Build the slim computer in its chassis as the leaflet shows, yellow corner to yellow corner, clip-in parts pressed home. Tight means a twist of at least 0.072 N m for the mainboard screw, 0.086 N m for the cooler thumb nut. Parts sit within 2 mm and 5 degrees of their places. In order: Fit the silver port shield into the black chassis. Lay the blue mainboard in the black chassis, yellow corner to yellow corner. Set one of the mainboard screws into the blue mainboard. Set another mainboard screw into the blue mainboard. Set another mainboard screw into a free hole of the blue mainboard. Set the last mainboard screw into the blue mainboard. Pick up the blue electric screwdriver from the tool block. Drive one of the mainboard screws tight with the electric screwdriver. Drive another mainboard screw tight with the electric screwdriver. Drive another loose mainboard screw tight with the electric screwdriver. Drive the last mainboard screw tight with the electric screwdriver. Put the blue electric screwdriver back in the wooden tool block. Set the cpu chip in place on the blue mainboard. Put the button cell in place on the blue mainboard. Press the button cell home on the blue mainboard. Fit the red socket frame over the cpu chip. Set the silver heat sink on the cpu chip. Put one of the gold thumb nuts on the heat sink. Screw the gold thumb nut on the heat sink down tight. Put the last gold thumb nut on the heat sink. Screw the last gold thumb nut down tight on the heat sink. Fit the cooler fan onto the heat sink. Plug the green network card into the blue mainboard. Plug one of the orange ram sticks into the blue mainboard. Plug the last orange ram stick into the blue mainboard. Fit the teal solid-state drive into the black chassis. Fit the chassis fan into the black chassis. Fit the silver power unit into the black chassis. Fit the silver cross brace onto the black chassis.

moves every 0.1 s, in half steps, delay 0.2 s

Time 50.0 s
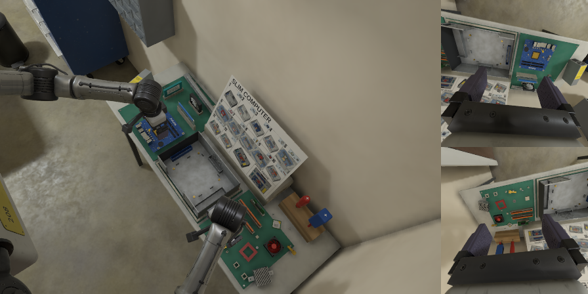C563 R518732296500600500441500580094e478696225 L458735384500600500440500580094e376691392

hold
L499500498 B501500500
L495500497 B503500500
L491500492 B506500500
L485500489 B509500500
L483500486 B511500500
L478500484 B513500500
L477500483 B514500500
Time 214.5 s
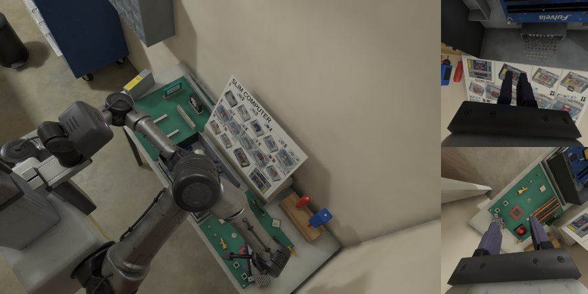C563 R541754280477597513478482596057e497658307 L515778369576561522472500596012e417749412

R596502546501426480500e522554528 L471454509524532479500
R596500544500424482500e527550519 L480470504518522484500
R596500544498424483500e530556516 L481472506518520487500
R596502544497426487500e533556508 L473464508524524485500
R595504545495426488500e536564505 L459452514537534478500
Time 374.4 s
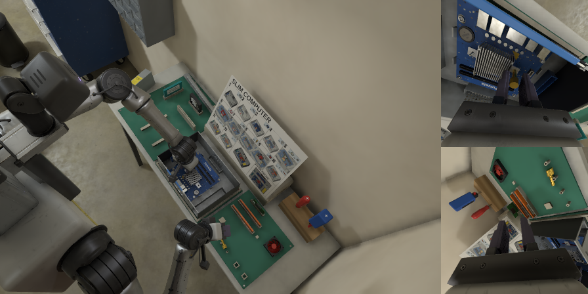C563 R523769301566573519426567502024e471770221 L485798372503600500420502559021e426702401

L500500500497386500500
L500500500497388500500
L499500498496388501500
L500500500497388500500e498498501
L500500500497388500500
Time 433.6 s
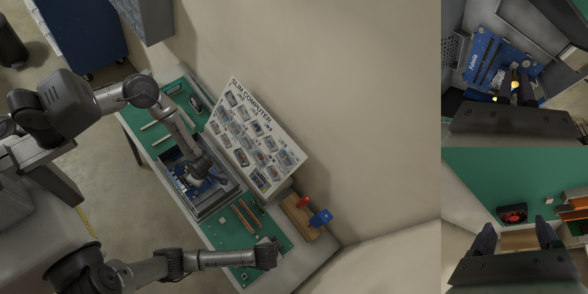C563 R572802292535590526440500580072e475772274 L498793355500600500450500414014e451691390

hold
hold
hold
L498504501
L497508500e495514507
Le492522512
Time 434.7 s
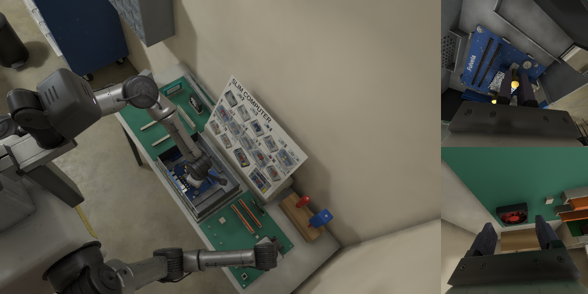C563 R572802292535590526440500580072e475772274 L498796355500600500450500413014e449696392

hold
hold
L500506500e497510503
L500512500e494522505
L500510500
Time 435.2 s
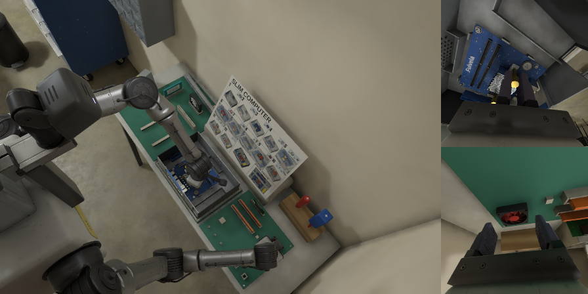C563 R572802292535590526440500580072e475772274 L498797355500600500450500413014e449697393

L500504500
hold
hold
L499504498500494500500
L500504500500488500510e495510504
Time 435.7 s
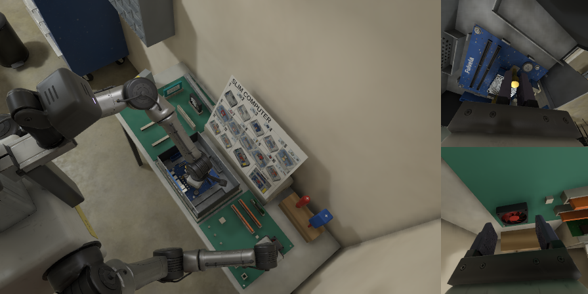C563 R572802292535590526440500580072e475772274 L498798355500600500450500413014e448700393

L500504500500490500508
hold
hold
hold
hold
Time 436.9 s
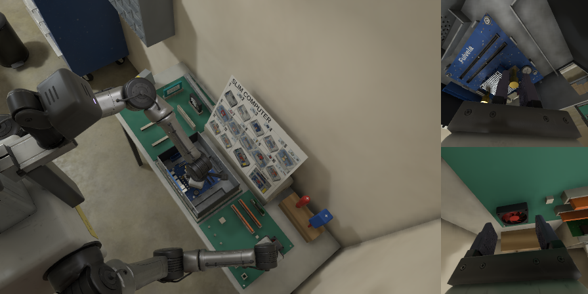C563 R572802292535590526440500580072e475773274 L498799355500600500484500401022e446705396

L500500500500388500500
L499500498500388500500
L498500501500388500500e498502501
L500500500500388500500
L500500500500388500500
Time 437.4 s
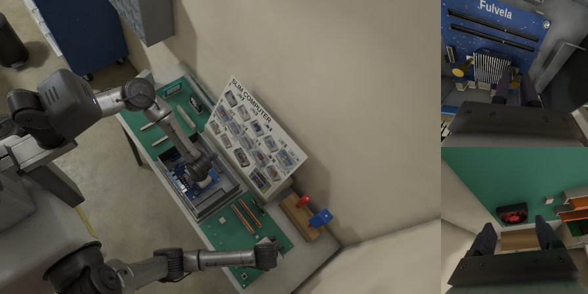C563 R572802292535590526440500580072e475773274 L498799355500600500575500434022e445706396

L500500500500388500500e498504501
L500500500500388500500
L500500500500388500500e500502500
L500502500500388500500
L500500500500388500500
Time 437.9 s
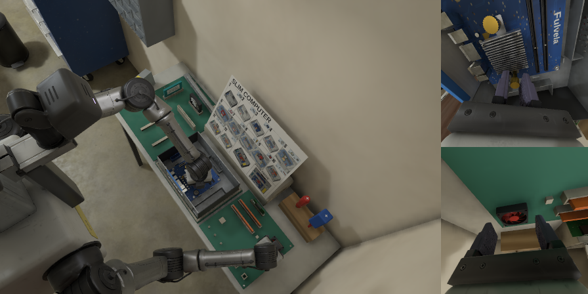C563 R572802292535590526440500580072e475772274 L498799355500600500598500519022e445707397

L500500500500388500500e497502503
L500498500500388500500
L500498500500388500500
L500500500500388500500e494510502
L500502500500388500500e496506501
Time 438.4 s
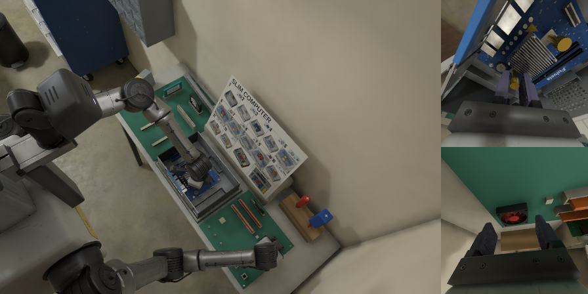C563 R572802292535590526440500580072e475773274 L498799355500600500527500596022e444708397

L500500500500388500500
L500500500499388498500e495506504
L500500500499388498500
L500500500500386500500e497506503
L500500500498388501500
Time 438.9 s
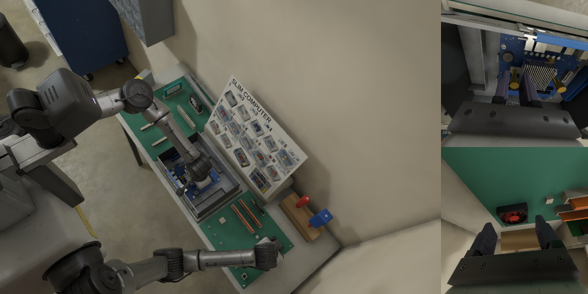C563 R572802292535590526440500580072e475772274 L498799355500600500440500580022e443710398

L500500500500388500500
L498500501500388500500e494510502
L500500500500394500500
L500500500500434500500
L500502500500474500500
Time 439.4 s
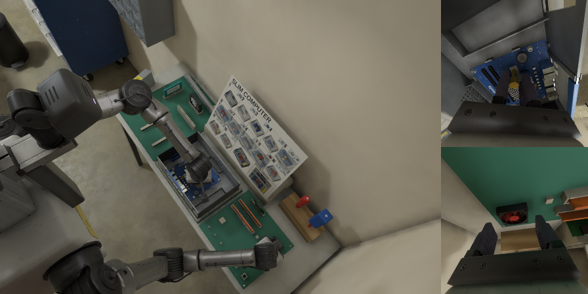C563 R572802292535590526440500580072e475773274 L498799355500600500402500482022e441713399

hold
L500500500500500500487
hold
hold
hold
hold
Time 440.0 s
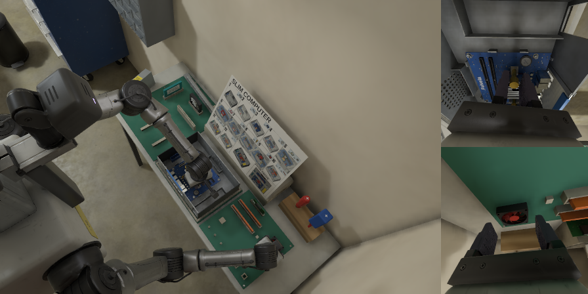C563 R572802292535590526440500580072e475772274 L498799355500600500411500454022e441714399

hold
hold
hold
L499500498500546500500e504490499
L499500498500590500500
L499500498500610500500
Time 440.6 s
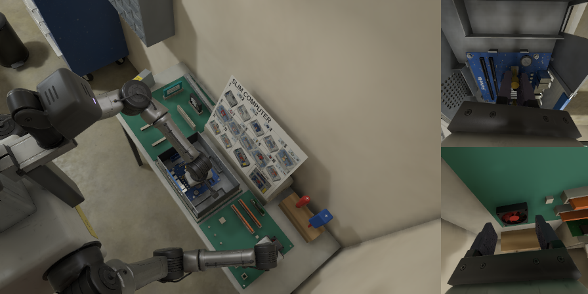C563 R572802292535590526440500580072e475772274 L498799355500600500411500454014e441714399

L499500498500612500500e506488498
L499500498500612500500
L499500498500612500500e507486496
L499500498500612500500
L499500498500612500500
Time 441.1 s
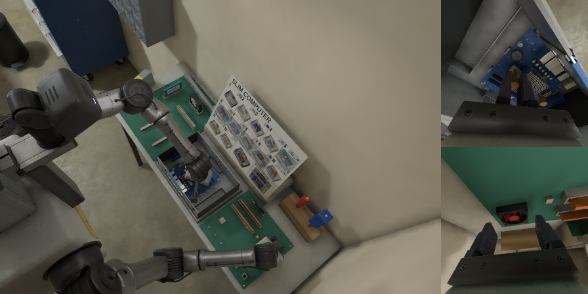C563 R572802292535590526440500580072e475772274 L498799355500600500406500533014e442712398

L499500498500612500500e505492496
L499500498500612500500
L499500498500612500500e506486498
L497500500500612500500
L497500500500612500500
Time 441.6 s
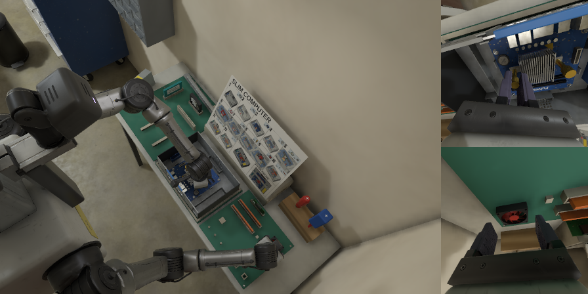C563 R572802292535590526440500580072e475772274 L498799355500600500487500599014e443709397

L497500500500612500500e503492497
L497500500500612500500
L497500500500612500500
L498500501500614500500e503492497
L498500501500612500500
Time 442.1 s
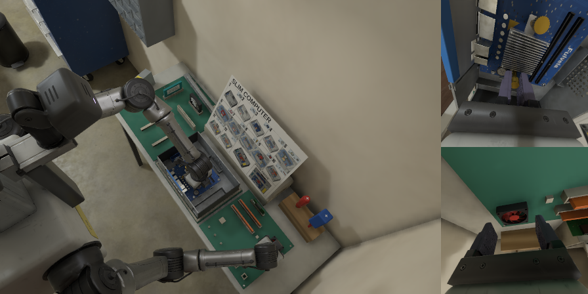C563 R572802292535590526440500580072e475772274 L498799355500600500577500564014e444707397

L498498501500612500500
L498498501500612500500e503494500
L498498501500612500500
L500498500500614500500
L500498500500612500500e502494499
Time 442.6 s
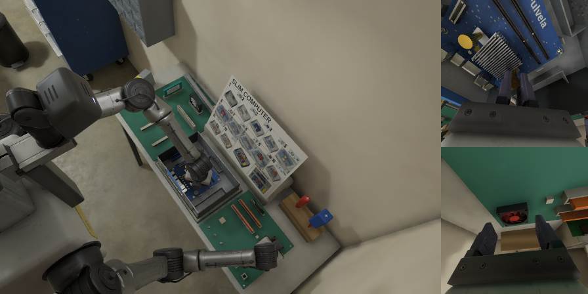C563 R572802292535590526440500580072e475772274 L498799355500600500598500478014e445706396

L500498500500612500500
L500498500500612500500e503492497
L500498500500612500500
L500498500500612500500e502494499
L500498500500604500510
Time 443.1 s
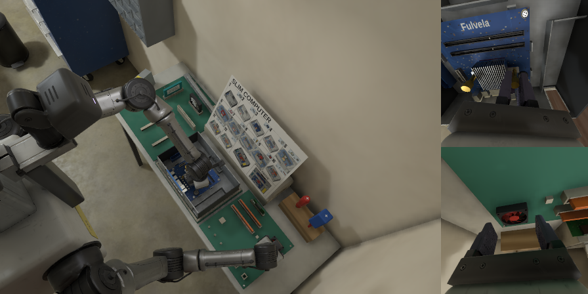C563 R572802292535590526440500580072e475772274 L498799355500600500524500403014e445705396

L500498500500568500507
hold
hold
hold
hold
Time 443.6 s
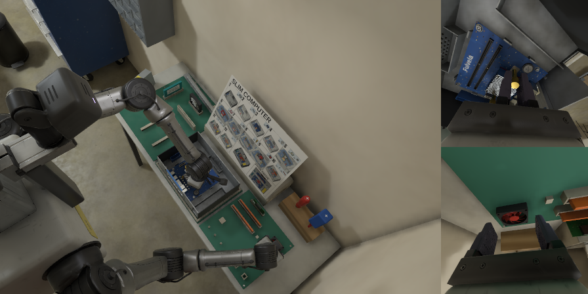C563 R572802292535590526440500580072e475772274 L498799355500600500455500411014e446705396

hold
hold
L500500500500456500500e502496499
L500500500500410500500
L500500500500390500500
L500500500500388500500e498502501
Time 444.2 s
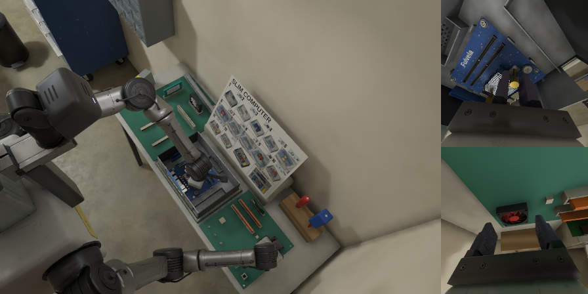C563 R572802292535590526440500580072e475772274 L498799355500600500475500403021e446705396

L500502500500388500500
L500500500500388500500e500500500
L500500500500388500500
L500500500500388500500
L499502498500388500500e498502501
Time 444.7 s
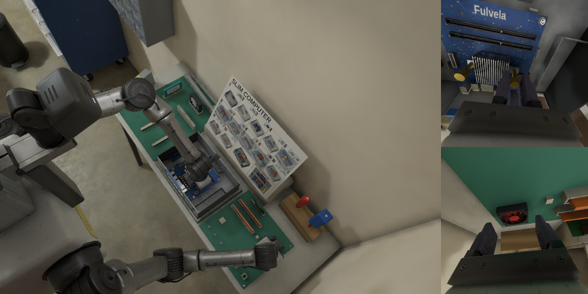C563 R572802292535590526440500580072e475772274 L498799355500600500568500427021e445706396

L500500500500388500500
L500498500500388500500
L500500500500388500500e497504503
L500500500500388500500
L500500500500390500500e498502501
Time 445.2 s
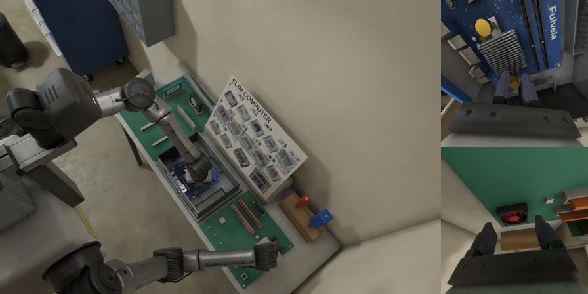C563 R572802292535590526440500580072e475772274 L498799355500600500598500519021e444707397

L500500500500388500500
L500500500500388500500e498504501
L500500500500388500500
L500500500500388500500e497504503
L500500500500388500500
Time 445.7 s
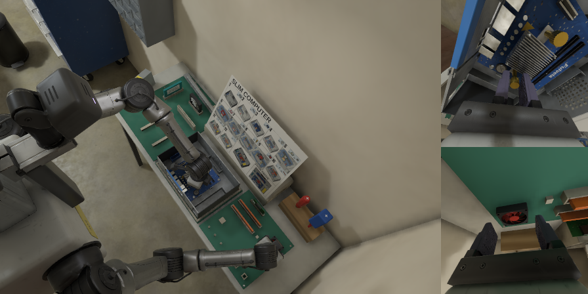C563 R572802292535590526440500580072e475772274 L498799355500600500545500589021e444708397

L500500500500388500500
L500500500500388500500e496508501
L500500500500388500500
L500500500500388500500e497504503
L500502500499388498500
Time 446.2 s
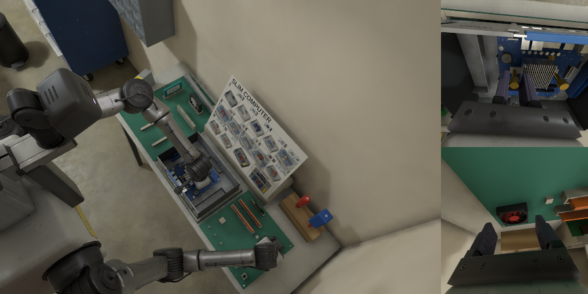C563 R572802292535590526440500580072e475772274 L498799355500600500440500580021e443710398

L500500500499388498500e495506504
L500500500500388500500
L500500500500390500500
L500500500500396500500e494510502
L500498500500432500500
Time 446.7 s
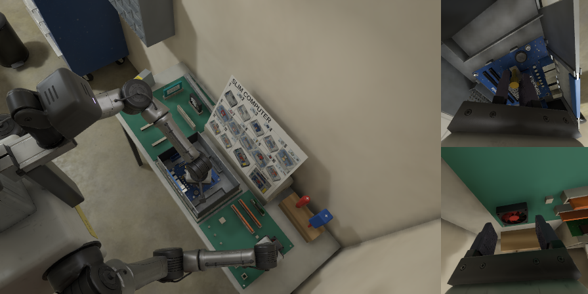C563 R572802292535590526440500580072e475772274 L498799355500600500400500492021e442712398

L500500500
L500502500500496500500
L500500500500500500488
L500500500
hold
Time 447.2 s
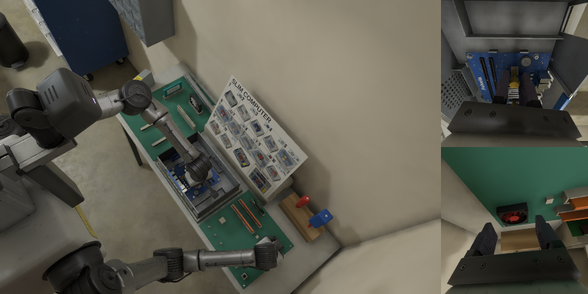C563 R572802292535590526440500580072e475772274 L498799355500600500411500454021e441714399

hold
hold
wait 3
L499500498500544500500
L499500498500590500500e504490499
L499500498500612500500
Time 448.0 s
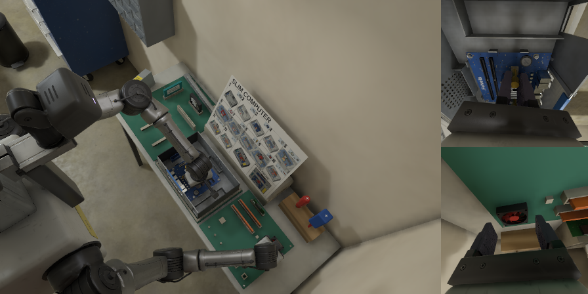C563 R572802292535590526440500580072e475772274 L498799355500600500411500454014e441714399

L499500498500612500500e506488498
L499500498500612500500
L499500498500612500500e507488496
L499500498500612500500
L499500498500612500500
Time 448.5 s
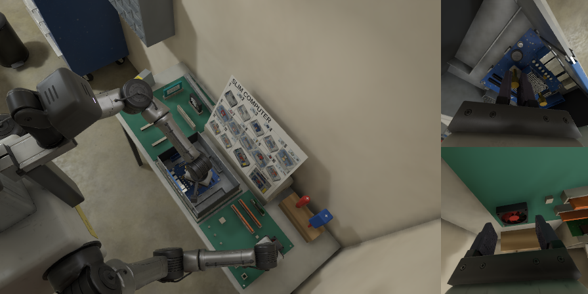C563 R572802292535590526440500580072e475772274 L498799355500600500405500532014e442711398

L499500498500612500500e506488498
L499500498500612500500
L499500498500612500500
L499500498500614500500e503492497
L499500498500612500500
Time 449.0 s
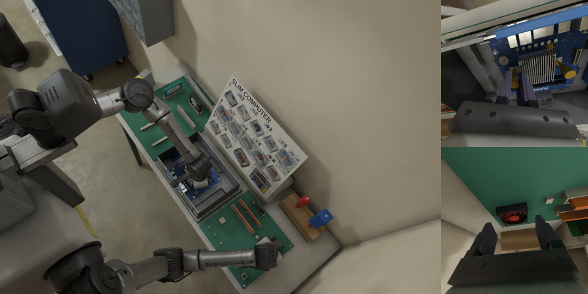C563 R572802292535590526440500580072e475773274 L498799355500600500477500597014e444709398

L499500498500612500500e505490496
L499500498500612500500
L499500498502612499500
L500500500502612499500e503492497
L500500500500612500500
